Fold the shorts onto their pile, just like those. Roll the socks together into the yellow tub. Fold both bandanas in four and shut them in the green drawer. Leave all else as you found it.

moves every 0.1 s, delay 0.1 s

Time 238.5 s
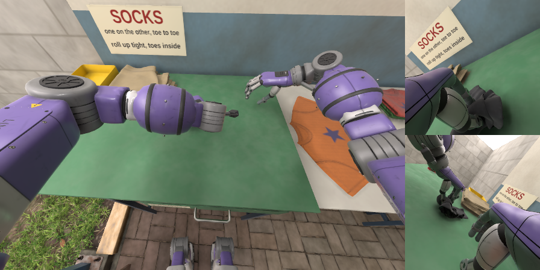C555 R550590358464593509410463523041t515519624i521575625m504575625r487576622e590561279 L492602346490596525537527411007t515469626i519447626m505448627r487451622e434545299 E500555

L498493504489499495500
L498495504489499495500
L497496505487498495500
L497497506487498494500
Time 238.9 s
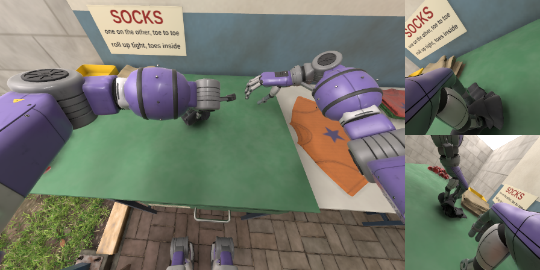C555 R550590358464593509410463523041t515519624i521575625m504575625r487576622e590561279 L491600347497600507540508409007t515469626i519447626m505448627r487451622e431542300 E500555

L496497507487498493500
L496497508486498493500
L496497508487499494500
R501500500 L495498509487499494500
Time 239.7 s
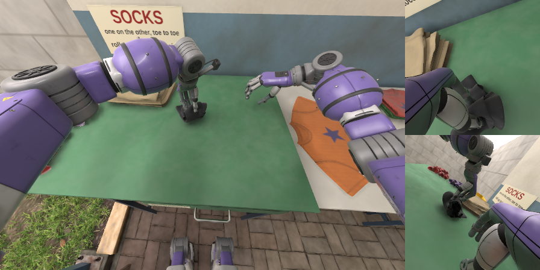C555 R550590358464593509410463523041t515519624i521575625m504575625r487576622e590561279 L488598353517593467542463417007t515470626i519448626m505448627r487452622e431540300 E500555

L496503508489499494500
L496504508489499494500
L495506508489498494500
L495507509489498494500
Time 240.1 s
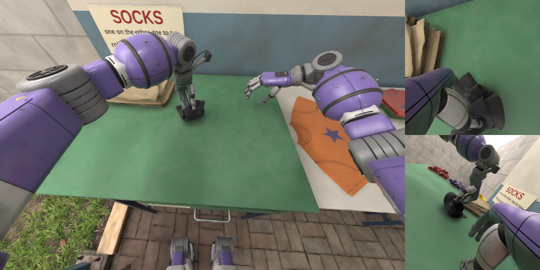C555 R550590358464593509410463523041t515519624i521575625m504575625r487576622e590561279 L487599355526584452539446426007t515470626i519448626m505449627r487452622e435541301 E500555

L495508509489499494500
L496508508489499495500
L497505504493499497500
R500500500 L499501501
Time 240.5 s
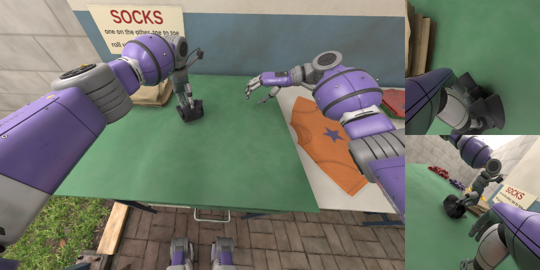C555 R550590358464593509410463523041t515519624i521575625m504575625r487576622e590561279 L485602358533572439535431437007t515470626i519448626m505449627r487452622e448541302 E500555

hold
hold
hold
hold
hold
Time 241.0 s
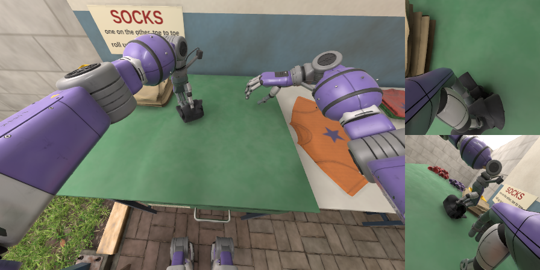C555 R550590358464593509410463523041t515519624i521575625m504575625r487576622e590561279 L485602358533572439535431437007t515470626i519448626m505449627r487452622e450541302 E500555

hold
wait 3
L499499502504500502500t502470489i500516493m500509495
L497498505509500505500t501477493i501509496m500504497r501498500
L497498504511500506500t500492497i502497499m500494498r500489501
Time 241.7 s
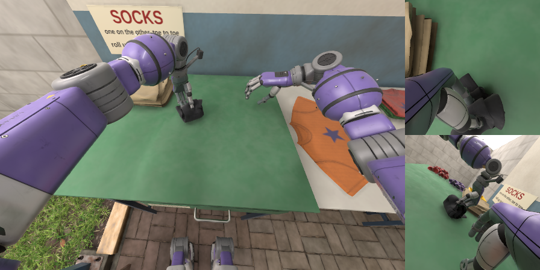C555 R550590358464593509410463523041t515519624i521575625m504575625r487576622e590561279 L485602359532575442536434434007t515470626i519447626m504449626r487452622e448541302 E500555

L499498503512500506500t500492498m500497499r501493500
L499499502511500506500t500498499i500494499m500493499r501491499
L499499502511500506500t499496499i500497499m500497499r500496499
L499499502511500506500t499502498i500493498m500492498r500492500
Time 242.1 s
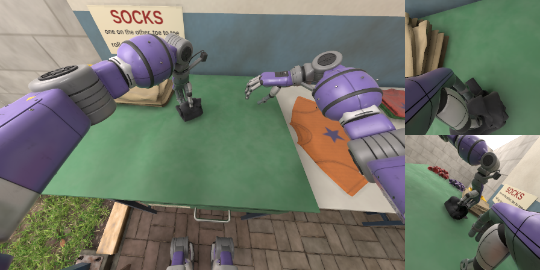C555 R550590358464593509410463523041t515519624i521575625m504575625r487576622e590561279 L483601361524587457542450424014t515468625i521440626m504440626r488441622e439541301 E500555

L500499501511500506500t500500499i500497499m500497499r500498500e489496499
L501500500511500506500t500506499i500492499m500492499r500494500
L500500499511500506500t500506499i500495500m500497500
L501498498511501506500t500512500i500493501m500493501r500490500
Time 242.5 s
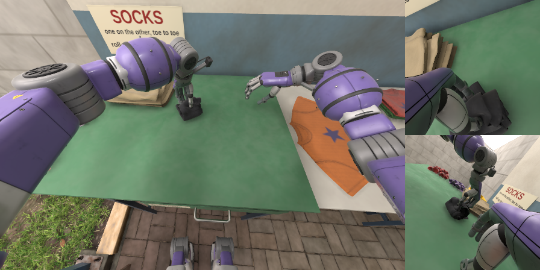C555 R550590358464593509410463523041t515519624i521575625m504575625r487576622e590561279 L483601362515595472546468417024t515471624i521432624m504432624r488435622e434540301 E500555

L501495498511501506500t500507500i500498501m500497501r500495500
L500492498511501506500t500508501i500494501m500493501r500492500
L501490498510502506500t500502501i500497500m500497500r500497500
L501490497510502506500t500506501i500492500m500493500r500492500
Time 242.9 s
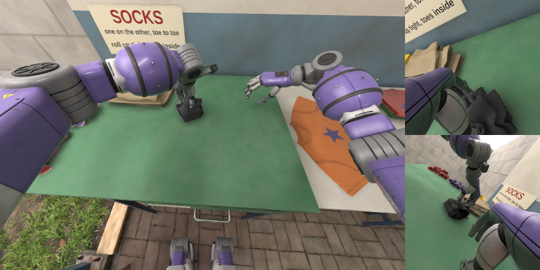C555 R550590358464593509410463523041t515519624i521575625m504575625r487576622e590561279 L483599362506599489546487412041t515482624i521426626m504426626r488425622e431539300 E500555

L501492495510501505500t500501500i500498500m500498500r500498500
L502494493510501504500t500506500i500494500m500494500r500494500e496495500
L504496491509501504500t501502500i500499500m500499500r500499500
L505497490508501505500t501507500i500494500m500494500r500494500
